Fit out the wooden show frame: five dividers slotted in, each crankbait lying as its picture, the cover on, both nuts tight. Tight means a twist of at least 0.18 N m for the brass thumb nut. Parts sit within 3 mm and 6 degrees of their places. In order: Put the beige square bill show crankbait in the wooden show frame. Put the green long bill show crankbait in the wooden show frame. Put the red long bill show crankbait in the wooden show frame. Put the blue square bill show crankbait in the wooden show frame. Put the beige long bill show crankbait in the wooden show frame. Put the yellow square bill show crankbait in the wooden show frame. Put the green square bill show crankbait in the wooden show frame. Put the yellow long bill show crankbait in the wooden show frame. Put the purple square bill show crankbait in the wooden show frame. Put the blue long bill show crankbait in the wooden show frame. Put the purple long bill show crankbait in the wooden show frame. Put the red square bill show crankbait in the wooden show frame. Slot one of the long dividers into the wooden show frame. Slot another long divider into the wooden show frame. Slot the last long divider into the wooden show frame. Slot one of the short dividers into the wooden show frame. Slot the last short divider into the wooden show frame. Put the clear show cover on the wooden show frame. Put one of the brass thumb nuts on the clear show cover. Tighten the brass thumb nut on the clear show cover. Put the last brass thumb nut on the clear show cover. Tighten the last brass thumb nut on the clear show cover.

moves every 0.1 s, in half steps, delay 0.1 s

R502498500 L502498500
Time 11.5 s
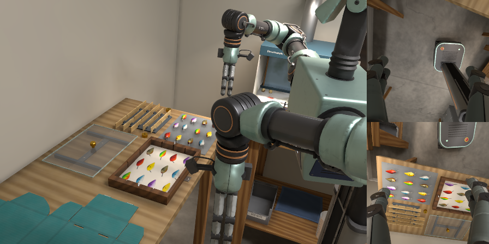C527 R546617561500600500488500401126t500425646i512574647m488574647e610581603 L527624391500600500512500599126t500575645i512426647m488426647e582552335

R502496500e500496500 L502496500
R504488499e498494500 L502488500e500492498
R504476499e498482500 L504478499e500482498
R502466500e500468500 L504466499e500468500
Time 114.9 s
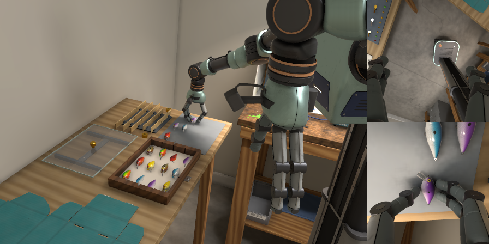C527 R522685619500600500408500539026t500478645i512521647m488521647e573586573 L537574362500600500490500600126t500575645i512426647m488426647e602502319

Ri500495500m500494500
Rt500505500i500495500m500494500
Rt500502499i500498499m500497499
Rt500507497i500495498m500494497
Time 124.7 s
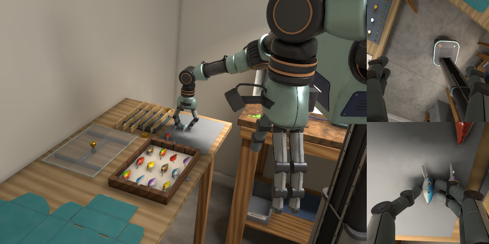C527 R511684601500600500403500526022t500480645i512519646m488519647e576590570 L537574362500600500490500600126t500575645i512426647m488426647e602502319

Rt500505500i500495500m500494500
Rt500499500i500495500m500499500
Rt500504498i500498499m500497498
Rt500509497i500495498m500493497
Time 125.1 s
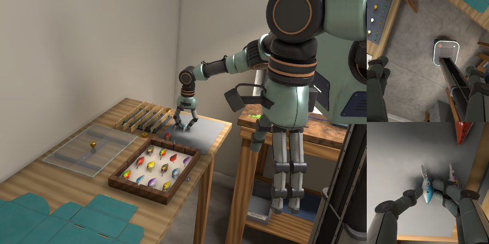C527 R511684601500600500403500526015t500483646i512515647m488515648e576590571 L537574362500600500490500600126t500575645i512426647m488426647e602502319

Rt500514494i500492496m500490496
hold
Rt500513494i500491496m500490496
Rt500512495
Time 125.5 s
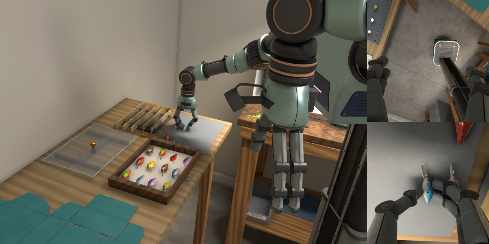C527 R511684601500600500403500526012t500485645i512514646m488514646e576590570 L537574362500600500490500600126t500575645i512426647m488426647e602502319

hold
hold
R502476500
R500452498
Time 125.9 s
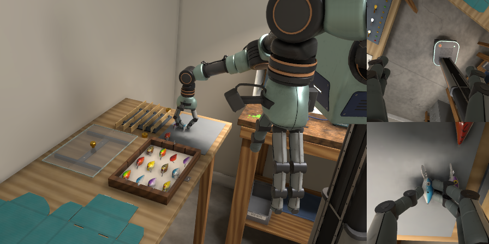C527 R511684601500600500403500526012t500485645i512514646m488514646e576590570 L537574362500600500490500600126t500575645i512426647m488426647e602502319

R493438479
R483440452500502500500
R469460417
R457484389
